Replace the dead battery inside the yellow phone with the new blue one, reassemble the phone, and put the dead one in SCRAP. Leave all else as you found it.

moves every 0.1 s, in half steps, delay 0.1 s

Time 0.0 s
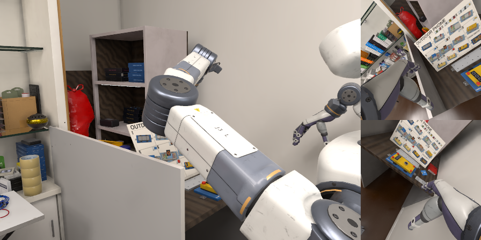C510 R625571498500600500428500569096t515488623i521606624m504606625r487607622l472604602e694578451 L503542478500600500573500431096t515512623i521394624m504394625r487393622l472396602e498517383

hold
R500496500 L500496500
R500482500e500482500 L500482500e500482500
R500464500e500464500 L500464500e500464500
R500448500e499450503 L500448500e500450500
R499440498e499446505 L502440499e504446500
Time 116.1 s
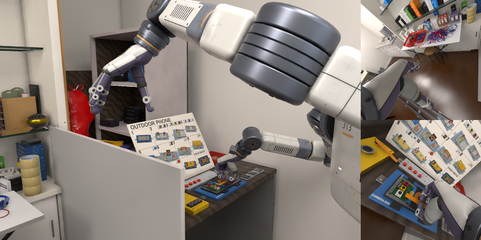C510 R549615521500600500427500569000t518538606i519552608m506543571r490540563l479539557e650580498 L471521405500600500600500501096t515512623i521394624m504394625r487393622l472396602e533496334

Rt500504500i500499500
Rt500502499
R500500500t501502498i501497498m500500499r500501499l500501499
Rm500500497r500500497l501501498
Rt500502499m500500498r500500498l501500498
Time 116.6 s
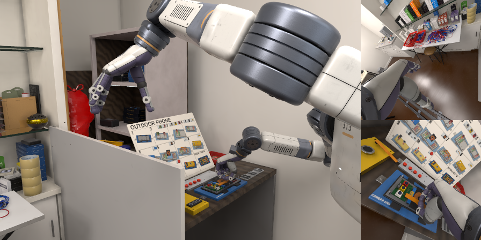C510 R550615521500600500427500569000t518539606i520551608m507543573r490540565l479539559e650580498 L471521405500600500600500501096t515512623i521394624m504394625r487393622l472396602e533496334

R500496500t500499499i500501499
R500492500t500495500i499508500m500500501r500500501l500500501
R500486500t500491500i498512500m500500502r500500502l500500502
R500484500t500492501
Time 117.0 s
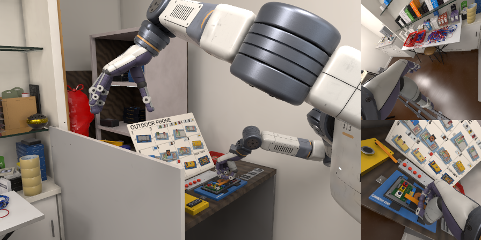C510 R550613521500600500427500569000t518535606i519557607m507543573r490540565l479539559e650579498 L471521405500600500600500501096t515512623i521394624m504394625r487393622l472396602e533496334

R500488500i499506500l500500501
R500494500
hold
hold
hold
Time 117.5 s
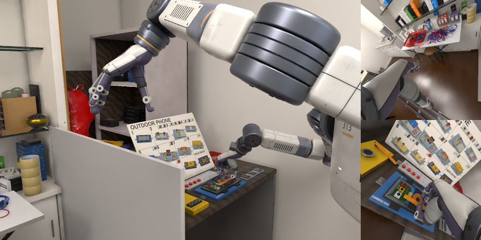C510 R550612521500600500427500569008t518530607i518563608m507543574r490540566l479539559e649579498 L471521405500600500600500501096t515512623i521394624m504394625r487393622l472396602e533496334

R484492496498500501500
R463486489
R433484481496502505500
R413488474494502506500
R400494470494502506500e408490549
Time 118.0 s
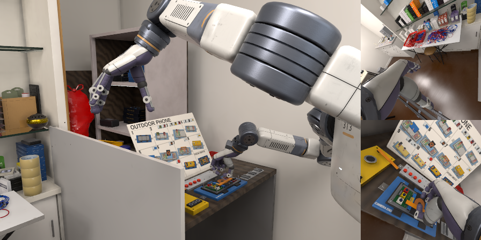C510 R541609519498600498428500569008t518530607i518563608m507543574r490540566l479539559e640579504 L471521405500600500600500501096t515512623i521394624m504394625r487393622l472396602e533496334

R393496467494502506500e404482549
R396502468494502506500
R396506468492502507500
R396512468492502507500
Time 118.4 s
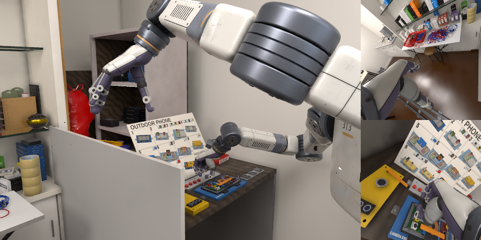C510 R521609512495600494429500570008t518530607i518563608m507543574r490540566l479539559e621576512 L471521405500600500600500501096t515512623i521394624m504394625r487393622l472396602e533496334

R399516469493502508500
R412522472495502507500
R429528477496500505500
R452530484498500504500
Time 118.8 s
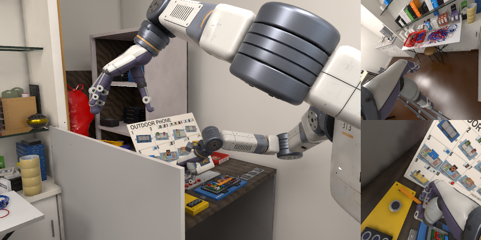C510 R503613507490599490430500571008t518530607i518563608m507543574r490540566l479539559e605578512 L471521405500600500600500501096t515512623i521394624m504394625r487393622l472396602e533496334

R472526491
R490520494499500503500
R497510499
hold
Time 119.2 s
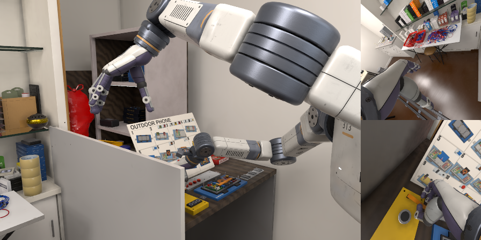C510 R498617505489599489429500571008t518530607i518563608m507543574r490540566l479539559e602581510 L471521405500600500600500501096t515512623i521394624m504394625r487393622l472396602e533496334

R501502502
hold
hold
hold
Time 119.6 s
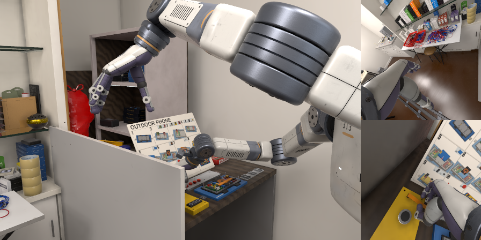C510 R498618505489599489429500571008t518530607i518563608m507543574r490540566l479539559e603581510 L471521405500600500600500501096t515512623i521394624m504394625r487393622l472396602e533496334

R504500502500508500500
R507504505500514500500
R507506505500514500500
R504508502
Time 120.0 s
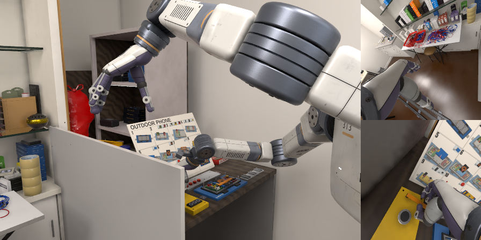C510 R499618506488599490434500575008t518530607i518563608m507543574r490540566l479539559e603582509 L471521405500600500600500501096t515512623i521394624m504394625r487393622l472396602e533496334

R501510502
R500510500
R500508500
hold
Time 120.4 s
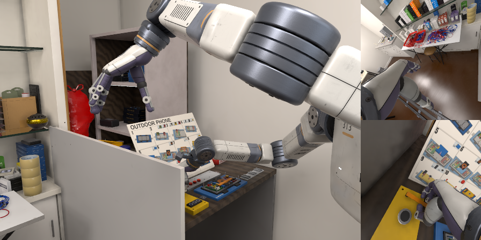C510 R499620506488599490435500576008t518530607i518563608m507543574r490540566l479539559e603583508 L471521405500600500600500501096t515512623i521394624m504394625r487393622l472396602e533496334

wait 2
Rt500505500i500495501
hold
Ri501495500
Rt500502500i501494500
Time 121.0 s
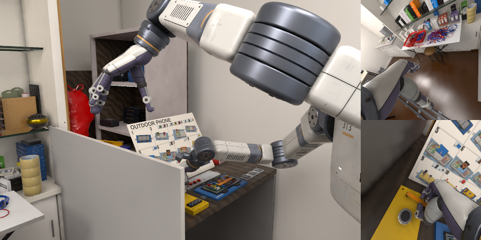C510 R499620506488599490435500576002t518534607i518559609m507543574r490540566l479539559e603583508 L471521405500600500600500501096t515512623i521394624m504394625r487393622l472396602e533496334

Ri501494500
Rt500498499i500499499
Rt500500498i500498497m500500498r500501498l500500498
Rt500501498m500500497r500500497
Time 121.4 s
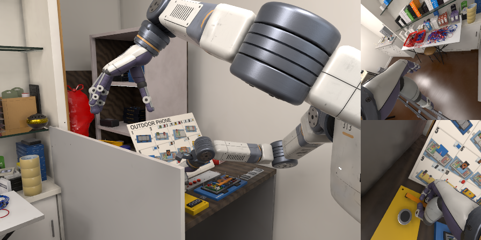C510 R499620506488599490435500576002t517533607i519556609m507543574r490540566l479539559e603583508 L471521405500600500600500501096t515512623i521394624m504394625r487393622l472396602e533496334

R500498500t500504499i500497499m500500497l500500497
R500494500m500500497r500500497
R503484501m500500497l501501498
R506472503r499501498l500501498
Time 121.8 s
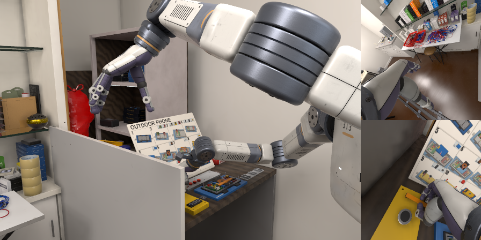C510 R499619506488599490435500576001t517534607i518556608m507543570r491540562l479539556e603583509 L471521405500600500600500501096t515512623i521394624m504394625r487393622l472396602e533496334

R517462509m500500498r499501498
R531458514501498497500
R543460519502496496500e538462526
R552468523502496496500
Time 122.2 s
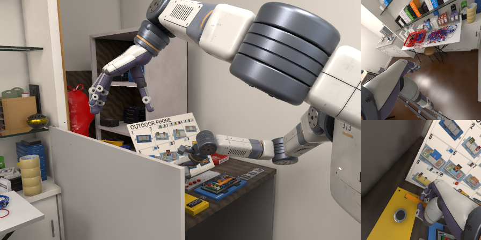C510 R503612508489599490434500575001t517534607i518556608m507544568r490541560l478540555e607578512 L471521405500600500600500501096t515512623i521394624m504394625r487393622l472396602e533496334

R556476525502496496500
R559482526502496496500
R559486526502496496500
R561492525502496496500
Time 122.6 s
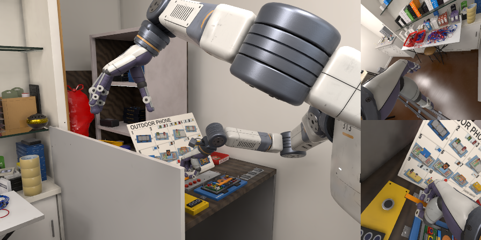C510 R514608513491599492432500574001t517534607i518556608m507543567r490541560l478540555e618575513 L471521405500600500600500501096t515512623i521394624m504394625r487393622l472396602e533496334

R560496528502496496500
R560498528502496496500
R560500528502496496500
R562504527504496495500
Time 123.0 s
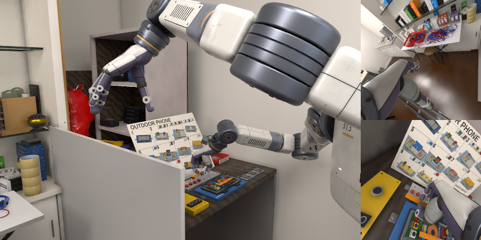C510 R525607518493600493430500572001t517534607i518556608m507543567r490541560l478540555e629577509 L471521405500600500600500501096t515512623i521394624m504394625r487393622l472396602e533496334

R562508527504496495500e558504476
R561512525502496496500e558504473
R556516525503496498500e556504472
R552524523503496498500
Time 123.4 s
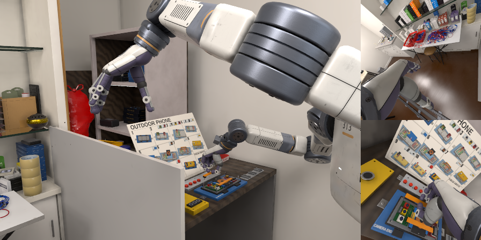C510 R537608523496600495428500570001t517534607i518556608m507543567r490541560l478540555e640578504 L471521405500600500600500501096t515512623i521394624m504394625r487393622l472396602e533496334

R541528518
R526530513
R513524506
R504516502
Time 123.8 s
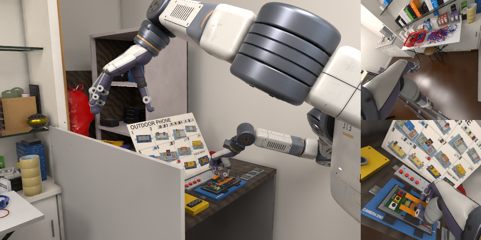C510 R544613526496600496427500569001t517534607i518556608m507543567r490541560l478540555e645580500 L471521405500600500600500501096t515512623i521394624m504394625r487393622l472396602e533496334

hold
hold
R500500500
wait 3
R500506500501506497500
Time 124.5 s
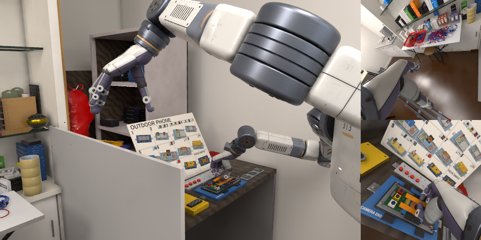C510 R544615526497600496427500569001t517534607i518556608m507543567r490541560l478540555e646580500 L471521405500600500600500501096t515512623i521394624m504394625r487393622l472396602e533496334

R498510501501512497500
R498510501
R498508501500506500500
R500506500
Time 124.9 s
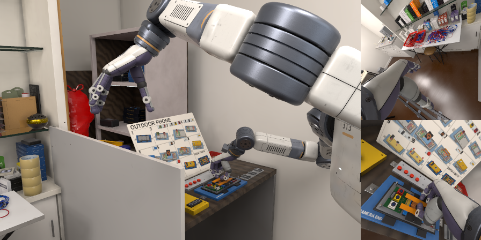C510 R544616526498600497431501573001t517534607i518557608m507543567r490541560l478540555e644581500 L471521405500600500600500501096t515512623i521394624m504394625r487393622l472396602e533496334

hold
hold
hold
hold
Rt501502499i500498499
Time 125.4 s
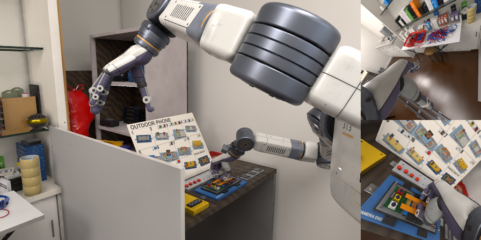C510 R544617526497600497432501573001t517534607i518557609m507543567r490541560l478540555e644581500 L471521405500600500600500501096t515512623i521394624m504394625r487393622l472396602e533496334

R500502500t501500500i500499500
Rt500498500i500502500
Rt500495500i500505500
R500500500i499505500
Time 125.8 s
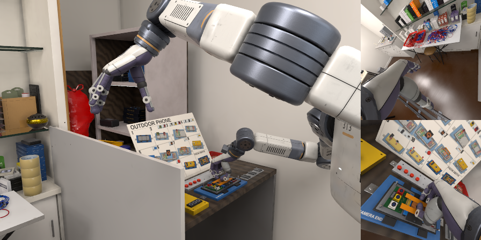C510 R544617526497600497432500573004t517532607i519558608m507543567r490541560l478540555e644581500 L471521405500600500600500501096t515512623i521394624m504394625r487393622l472396602e533496334

R500498500t500499500
R500494500i499503500
R500492500
R500492500i500502500m500500502r500500502l500500501
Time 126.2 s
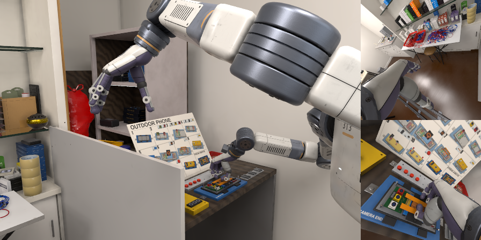C510 R544616526497600497432500573007t517531607i518562608m507543567r490541560l478540555e644581500 L471521405500600500600500501096t515512623i521394624m504394625r487393622l472396602e533496334

Ri500501500m500500504l500500502
Rm500500505l500500503
Rm500500504r500500502l500500502
Rm499500503r500500502l500500502
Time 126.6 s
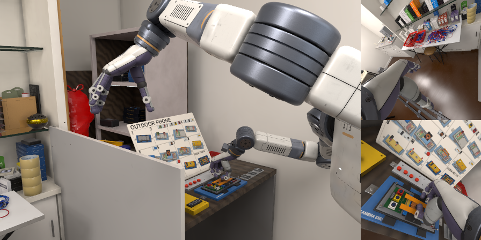C510 R544615526497600497432500573007t517531607i518563608m507543572r490541562l478540557e644581500 L471521405500600500600500501096t515512623i521394624m504394625r487393622l472396602e533496334

R500502500502496499500t500505500i501495500r500499504l501499502
R500502500504490495500l501499502
R502504499506488494500i500494500
Ri500494500
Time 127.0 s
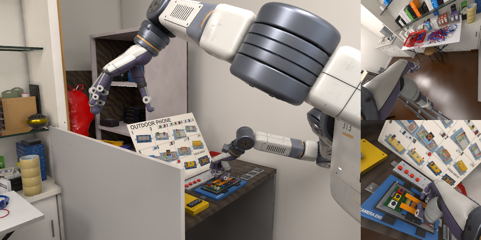C510 R544616526500600499428501570000t517535607i519558608m506543574r490540566l479539560e644580501 L471521405500600500600500501096t515512623i521394624m504394625r487393622l472396602e533496334

R499502498502496499500i500494500
Rt500496500i501494499
R500508500t500499499i500497498r500500499
R502520499t501501498i501496497m500500499r500501498l500500498
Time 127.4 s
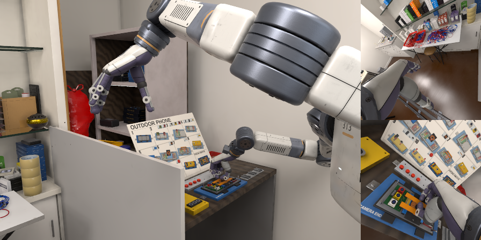C510 R544616526500600500427500568000t517534606i519555609m506543574r490540566l479539560e644580501 L471521405500600500600500501096t515512623i521394624m504394625r487393622l472396602e533496334

R501530497i501497497m500500498
R502540496r500501498
R502542496m500501498r500500498l501500499e505506493
R502540496e504504495
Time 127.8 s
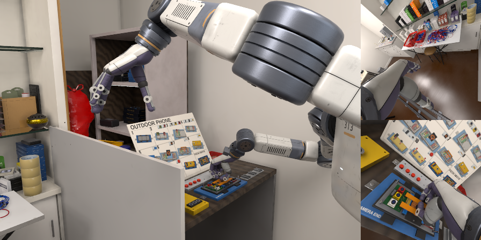C510 R544618527498600501427498568000t518537603i519555605m506543572r490541564l478539558e645580500 L472520404500600500600500501096t515512623i521394624m504394625r487393622l472396602e533496334

hold
hold
R502510496
R502488496
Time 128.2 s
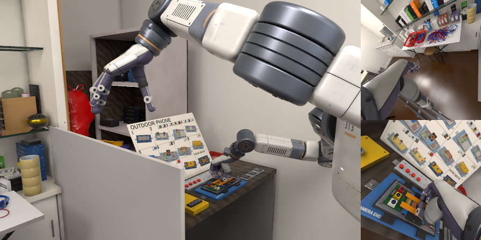C510 R544618527499600501427499569000t518537603i519555605m506544571r490541563l479539557e645580501 L472521404500600500600500501096t515512623i521394624m504394625r487393622l472396602e533496334

R501484495
R501486495t500500501i500496500l500501499
Rt500502500i500497500m500500499
Rt499503502i500499502m500500504r500500503l500500503
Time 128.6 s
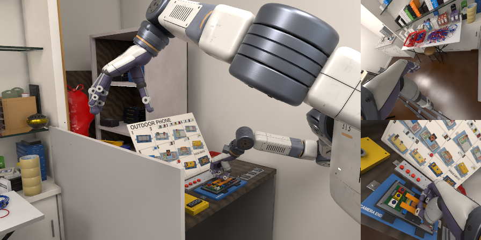C510 R545615526500600500427500568000t518537605i519552606m506544570r490541563l479540556e644579501 L471521405500600500600500501096t515512623i521394624m504394625r487393622l472396602e533496334

Rt499503502
Rt499503501m500500504
Rt500505500
Rt501506496i501494496m500500499r500500499l500500499
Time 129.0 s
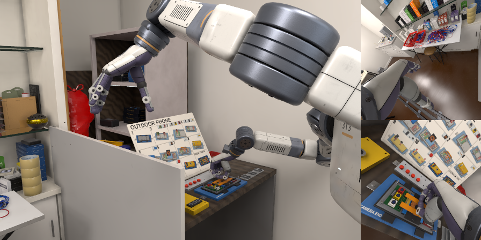C510 R544615526500600500427500568000t517540607i519552608m506544574r490541566l479539560e644579501 L471521405500600500600500501096t515512623i521394624m504394625r487393622l472396602e533496334

Rt501508495i501491494m500500498r500500498l500500498
R500500500t501503496i501495496
R500498500t500496499i499504499m500499500r500500501l501500500
Rt500491502i497511500m500500502l501500501
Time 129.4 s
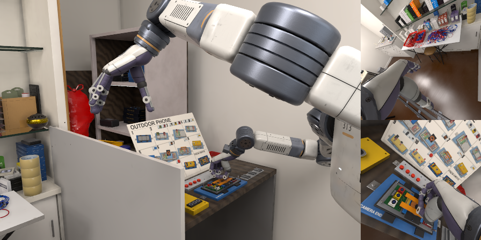C510 R544615526500600500427500568000t518540605i520551607m506544573r490540564l478539558e644579501 L471521405500600500600500501096t515512623i521394624m504394625r487393622l472396602e533496334

R502500499t500490503i498512501
R500506500t500494501i499508501l500500501
R500510500i499503500
R500512500
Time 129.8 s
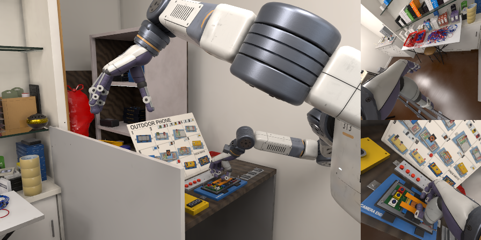C510 R545616526500600500427500568007t517532607i518563608m506544575r490541566l479539560e645579501 L471521405500600500600500501096t515512623i521394624m504394625r487393622l472396602e533496334

R500510500i499500500
hold
R500504500
hold
Ri500500501
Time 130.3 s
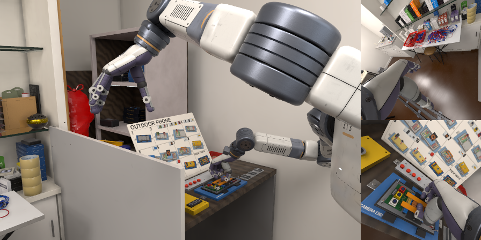C510 R544617526500600500427500568006t518532606i518562607m506544575r490541566l479539560e645580501 L471521405500600500600500501096t515512623i521394624m504394625r487393622l472396602e533496334

R500504500500500500500
Rt500505500i500496501
hold
Ri500496500
Rt500498500i501495500
Rt500497500
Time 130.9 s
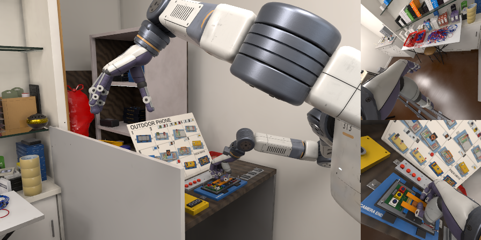C510 R544617526500600500427500568001t517535607i518558608m506544575r490541566l479539560e645580501 L471521405500600500600500501096t515512623i521394624m504394625r487393622l472396602e533496334

Rt500498499i500499500
R502502499t500502499i500499499m500500497r500500498l500500498
Rr500500497
R502502499t500503499i500498499m500500497l501500497
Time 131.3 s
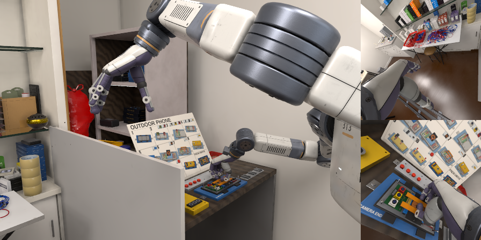C510 R544617526500600500427500568002t517534606i519557608m506544573r490541565l479539559e645580501 L471521405500600500600500501096t515512623i521394624m504394625r487393622l472396602e533496334

Rm500500497r500500497
R500500500m500500497r500500497l501501498
R500496500m500500497l500501498
R500492500m500500497r500501498
